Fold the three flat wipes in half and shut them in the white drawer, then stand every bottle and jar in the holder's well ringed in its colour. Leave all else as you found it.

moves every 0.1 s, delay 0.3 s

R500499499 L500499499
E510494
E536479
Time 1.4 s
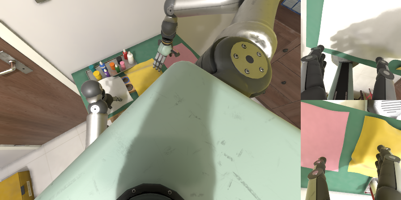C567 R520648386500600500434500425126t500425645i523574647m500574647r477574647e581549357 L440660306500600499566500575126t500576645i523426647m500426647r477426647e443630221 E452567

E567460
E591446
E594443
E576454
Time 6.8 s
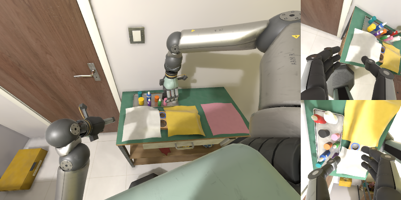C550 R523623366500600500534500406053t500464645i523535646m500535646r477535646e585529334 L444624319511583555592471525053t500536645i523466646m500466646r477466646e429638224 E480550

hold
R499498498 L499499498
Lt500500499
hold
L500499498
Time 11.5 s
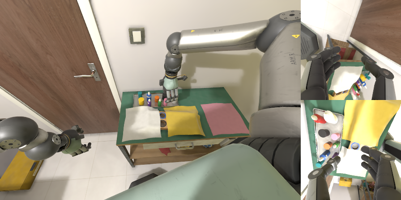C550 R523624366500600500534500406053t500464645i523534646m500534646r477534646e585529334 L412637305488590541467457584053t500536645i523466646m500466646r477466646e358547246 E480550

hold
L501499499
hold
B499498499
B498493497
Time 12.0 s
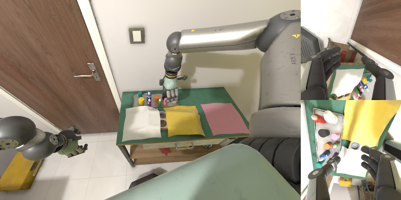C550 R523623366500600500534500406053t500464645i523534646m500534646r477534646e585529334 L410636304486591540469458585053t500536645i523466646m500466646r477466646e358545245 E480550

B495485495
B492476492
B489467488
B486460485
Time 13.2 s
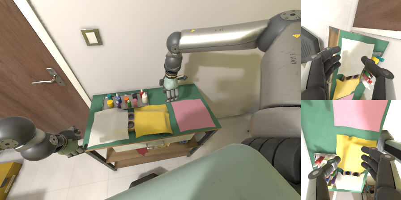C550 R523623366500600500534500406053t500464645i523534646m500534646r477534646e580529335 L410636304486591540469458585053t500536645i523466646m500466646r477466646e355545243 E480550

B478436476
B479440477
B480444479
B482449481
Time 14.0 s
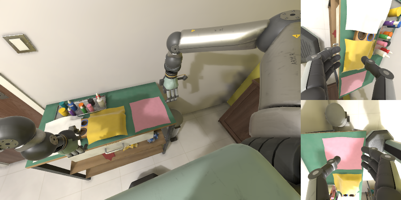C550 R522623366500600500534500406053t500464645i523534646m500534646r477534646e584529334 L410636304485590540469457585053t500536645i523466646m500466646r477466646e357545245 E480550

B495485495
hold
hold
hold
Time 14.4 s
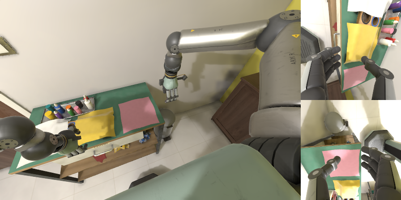C550 R522623366500600500534500406053t500464645i523534646m500534646r477534646e583529334 L409636304485591540469457585053t500536645i523466646m500466646r477466646e356545244 E480550

hold
hold
hold
E507502
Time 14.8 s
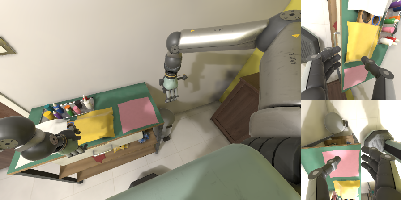C550 R523623366500600500534500406053t500464645i523534646m500534646r477534646e586529334 L410636304486591540469458585053t500536645i523466646m500466646r477466646e359545245 E480550

E529507
E559515
E583520
E587521
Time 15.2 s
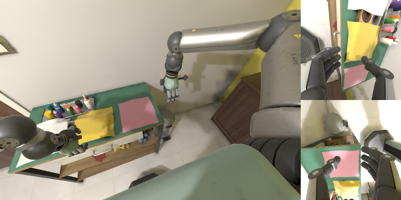C550 R525623366500600500532500405053t500464645i523534646m500534646r477534646e586529333 L411636305486590540471457586053t500536645i523466646m500466646r477466646e358545247 E481550

E568516
hold
hold
hold
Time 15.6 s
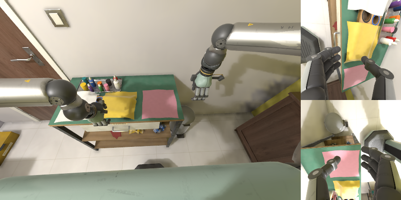C555 R570622349500600500497500400053t500464645i523534646m500534646r477534646e616528296 L442635332501590543503457590053t500536645i523466646m500466646r477466646e372544296 E502555

hold
hold
hold
hold
hold
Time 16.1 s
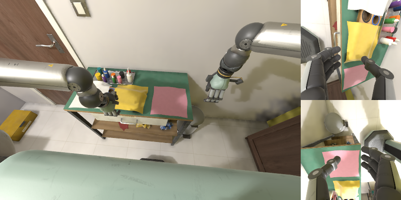C556 R577621344500600500491500400053t500464645i523534646m500534646r477534646e619527289 L448634336504590542508457590053t500536645i523466646m500466646r477466646e376543304 E505556

L503501498500501499500
L508504497499502498500
L513507495499504497500
L518510494499505495500
L523512493499506493500
L527513491499507492500
L530513491500508491500e500514500
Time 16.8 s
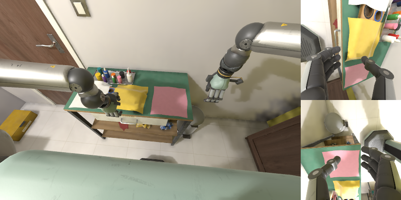C556 R577621344500600500491500400053t500464645i523534646m500534646r477534646e619527289 L453637334509591541511458590053t500536645i523466646m500466646r477466646e376546305 E505556

L533514491501508490500e500516500
L534513491502507490500
L533511492503506490500
L531511494504506489500
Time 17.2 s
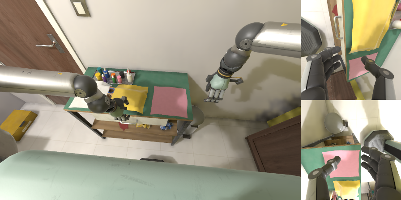C556 R577621344500600500491500400053t500464645i523534646m500534646r477534646e619527289 L465643331524589538515458589053t500536645i523466646m500466646r477466646e377552305 E505556

L529510496505504489500
L525510498506502490500
L519510500507501492500
L513511501508499494500
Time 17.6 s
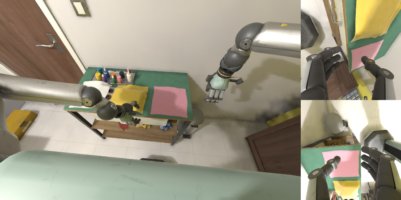C556 R577621344500600500491500400053t500464645i523534646m500534646r477534646e619527289 L480649328541583539517452586053t500536645i523466646m500466646r477466646e377563304 E505556

L506512503509496496500
L499513503508495498500e499528486
L491515502507494500500e498527484
L485517501506492503500e499525484
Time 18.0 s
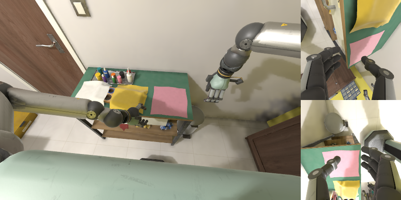C556 R577621344500600500491500400053t500464645i523534646m500534646r477534646e619527289 L488654329548575545512443581053t500536645i523466646m500466646r477466646e377572302 E505556

L480519499505492505500e500524484
L476520497505492506500e500522484
L472520494504492507500e500520484
L470520491502492508500e501518485
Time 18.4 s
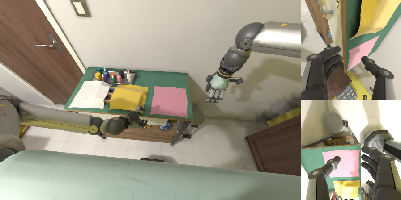C556 R577621344500600500491500400053t500464645i523534646m500534646r477534646e619528289 L484661330542570558505434575053t500536645i523466646m500466646r477466646e377586294 E505556

L470520488500492509500e501517485
L470519487500493509500e501515486
L472517486499494509500e501513487
L475514485499495508500e501511489
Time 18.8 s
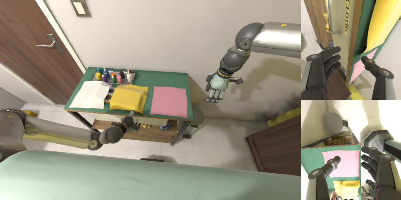C556 R577622344500600500491500400053t500464645i523534646m500534646r477534646e619527289 L472671327527571565504432573053t500536645i523466646m500466646r477466646e376593287 E505556

L477512486499495507500e501510491
L481510488498496506500e500507492
L486507491498497504500
L491504493499498503500
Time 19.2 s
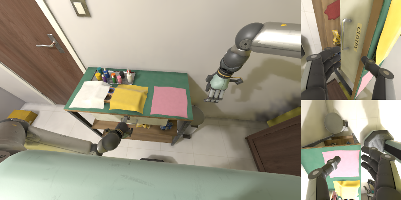C556 R577622344500600500491500400053t500464645i523534646m500534646r477534646e619527289 L461677322514575565506434575053t500536645i523466646m500466646r477466646e376597282 E505556

L496502496
L499500498
hold
hold
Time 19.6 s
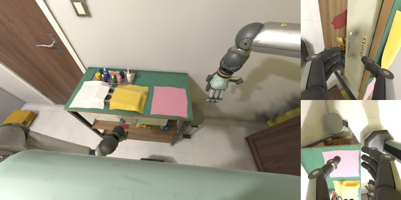C556 R577621344500600500491500400053t500464645i523534646m500534646r477534646e619527289 L454681318506577564507436577053t500536645i523466646m500466646r477466646e376599280 E505556

L501503501502500500500t500499500i500501500m500501500r500501500
L501507503504500500500t500497500
L501511505505500500500t500490499i500505500m500505500r500505500
L501513506506500499500t500498500i500502500m500502500r500502500
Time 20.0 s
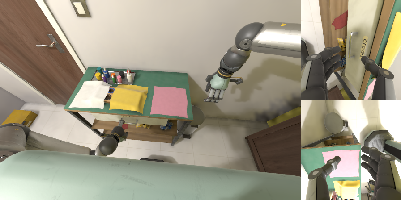C556 R577621344500600500491500400053t500464645i523534646m500534646r477534646e619527289 L454681318506576565507435576053t500536645i523466646m500466646r477466646e377600279 E505556

L500514506506500499500t500498500
L500514507506500500500t500494499i500504500m500504500r500504500
L501515508506500500500t500499500i500501500m500501500r500501500
L501515508505500499500t500497500i500504500m500504500r500504500
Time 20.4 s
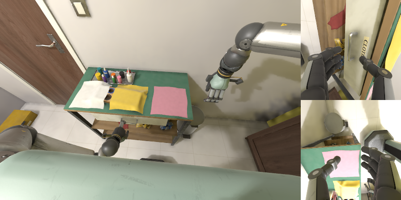C556 R577621344500600500491500400053t500464645i523534646m500534646r477534646e619527289 L454686321507571570507430571045t500531644i523468646m500468646r477468646e379603279 E505556

L500513508504500499500t500498500i500502500m500502500r500502500
L501511508t500491498i500505499m500505499r500505499
L501510508501500500500t500500501i500502500m500502500r500502500
L501508508t500498500
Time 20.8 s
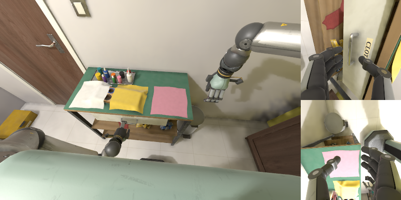C556 R577621344500600500491500400053t500464645i523534646m500534646r477534646e619527289 L454693325507565576506424565039t500529644i523472646m500472646r477472646e384608279 E505556

L501508509t500496500i500503500m500503500r500503500
L501508509t500502501i500500501m500501501r500501501
L501507509
L501507509t500503501i500500501
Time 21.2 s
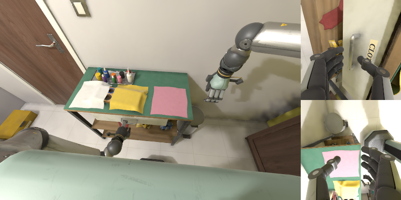C556 R577621344500600500491500400053t500464645i523534646m500534646r477534646e619527289 L455697329507564576506423564034t500526644i523474646m500474646r477474646e385609279 E505556

L501506508i500501500
L501505508
L501504506
L500503504
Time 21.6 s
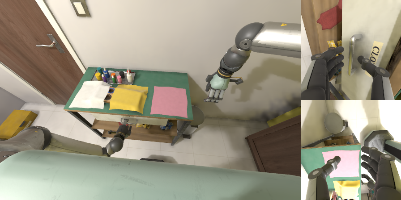C556 R577621344500600500491500400053t500464645i523534646m500534646r477534646e619527289 L455701333507564576506423564034t500527645i523474647m500474647r477474647e387610281 E505556

L500501502
hold
hold
hold
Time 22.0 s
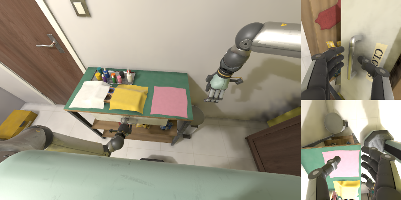C556 R577621344500600500491500400053t500464645i523534646m500534646r477534646e619527289 L455703336507564576506424564034t500526645i523475647m500474647r477474647e388610281 E505556

L500499499t500497501i500504500m500504500r500504500
L500498498t500496501i500506500m500506500r500506500
Lt500495500m500506500r500506500
Lt500494500i500506500m500506500r500506500
L500499498t500494500i500506500m500506500r500506500
Lt500494500i500506500m500506500r500506500
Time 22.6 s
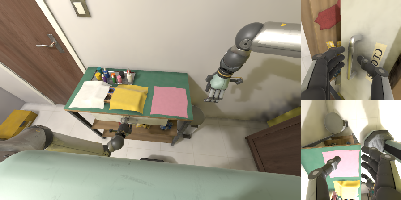C556 R577621344500600500491500400053t500464645i523534646m500534646r477534646e619527289 L456702336507564576506424564027t500523645i523478647m500478647r477478647e388610281 E505556

Lt500494500i500506500m500506500r500506500
Lt500494500i500506500m500506500r500506500
Lt500494500i500506500m500506500r500506500
Lt500494500i500506500m500506500r500506500
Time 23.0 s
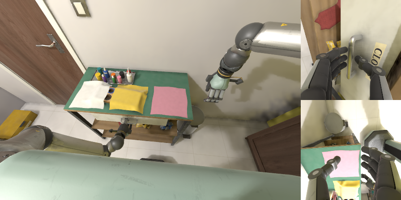C556 R577621344500600500491500400053t500464645i523534646m500534646r477534646e619527289 L456702335507565576506424564016t500518645i523484647m500484647r477484647e388610281 E505556

Lt500494500i500506500m500506500r500506500
L499499496t500494499i500501499m500503499r500503499
L499499492t500491495i500505497m500506497r500506497
L499499488t500482490i500510495m500510495r500510495
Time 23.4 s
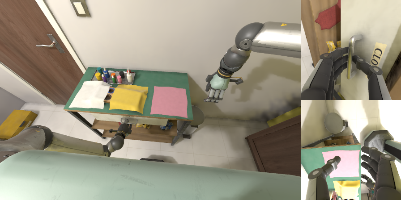C556 R577621344500600500491500400053t500464645i523534646m500534646r477534646e619527289 L456702335507565576506424564003t500512645i523490647m500490647r477490647e388610281 E505556

L498499484t500475484i500514493m500514493r500514493e500501499
L498498480t500476485i500513494
L498498480t500476486m500513494r500513494
L498498478i500513494
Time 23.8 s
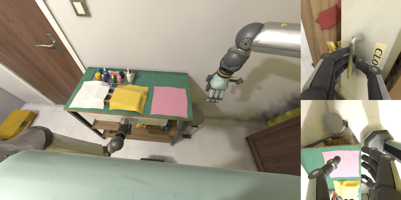C556 R577622344500600500491500400053t500464645i523534646m500534646r477534646e619527288 L455703333507564576506423564000t500510645i523493646m500493647r477493647e388610280 E505556

L498498478t500480488m500513494
L497498475t500480489r500513494
L497498472
L497498470
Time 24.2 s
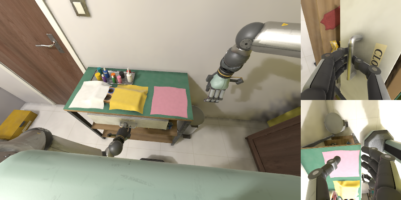C556 R577621344500600500491500400053t500464645i523534646m500534646r477534646e619527289 L455702326507564576506423564000t500506643i523494646m500494646r477494646e388612278 E505556

L497498469e497507479
L497498468e496507473
L496497467e496507473
L496497467e496506473
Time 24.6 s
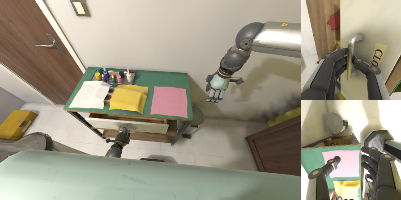C556 R577621344500600500491500400053t500464645i523534646m500534646r477534646e619527289 L454703318508564576506423564000t500506643i523495646m500495646r477495646e388614274 E505556

L497497468e496505472
L497497468e497504472
L497497469e497503473
L497497470e497502473
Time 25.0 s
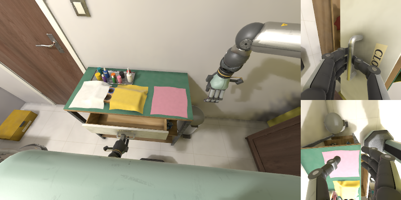C556 R577621344500600500491500400053t500464645i523534646m500534646r477534646e619527289 L453703305508564576506424564000t500506643i523495646m500495646r477495646e386617261 E505556

L497497472500500501500e498501474
L497497474e498500475
L498497477e497499477
L498497480e497498481
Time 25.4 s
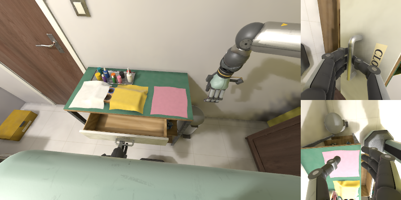C556 R577621344500600500491500400053t500464645i523534646m500534646r477534646e619527289 L452703295507564576506423564000t500506643i523495646m500495646r477495646e385618250 E505556

L498497483e498498486
Le499498491
L499497493
hold
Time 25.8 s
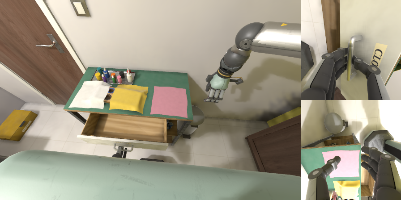C556 R577621344500600500491500400053t500464645i523534646m500534646r477534646e619527289 L451703287507565576506424564000t500506643i523495646m500495646r477495646e385618242 E505556

hold
L499497492
L499497489e498498491
L499497487e498498488
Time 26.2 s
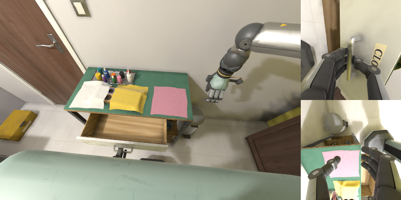C556 R577622344500600500491500400053t500464645i523534646m500534646r477534646e619527289 L451703286507564576506424564000t500505643i523495646m500495646r477495646e385618241 E505556

L499497487e498498489
Le498498493
hold
hold
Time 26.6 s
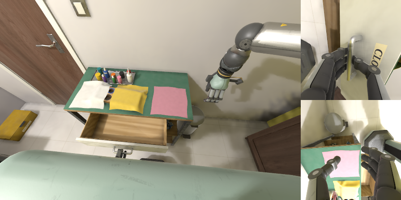C556 R577622344500600500491500400053t500464645i523534646m500534646r477534646e619527289 L451703284507565576506424564000t500505643i523495646m500495646r477495646e385618239 E505556

L499497490
L498497485e499498489
L498497482e498497485
L498497483e499497486
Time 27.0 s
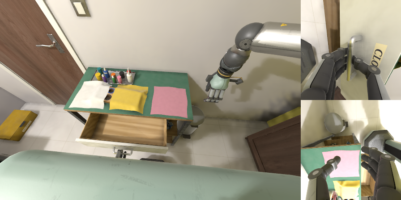C556 R577622344500600500491500400053t500464645i523534646m500534646r477534646e619527289 L451703283507565576506424564000t500505643i523495646m500495646r477495646e385618237 E505556

L499497488
hold
hold
L499497490
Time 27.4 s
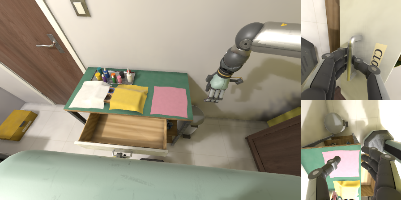C556 R577621344500600500491500400053t500464645i523534646m500534646r477534646e619527289 L451703279507565576506424564000t500505643i523495646m500495646r477495646e385617232 E505556

L499497484t500482490m500513494e499497488
L498497481500501500500e499496484
L498497483e499496486
L499497488500500500500
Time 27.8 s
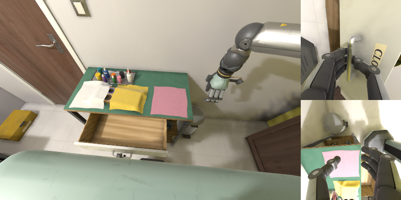C556 R577622344500600500491500400053t500464645i523534646m500534646r477534646e619527289 L450703277507565576506424564000t500505643i523495646m500495646r477495646e385617230 E505556

hold
hold
hold
L499497490
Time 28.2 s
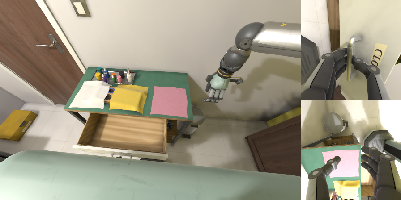C556 R577621345500600500491500400053t500464645i523534646m500534646r477534646e619527289 L450703274507564576506423564000t500505643i523495646m500495646r477495646e385616227 E505556

L499497485e500496489
L499497483e500495485
L499497483e500496487
Le499497492
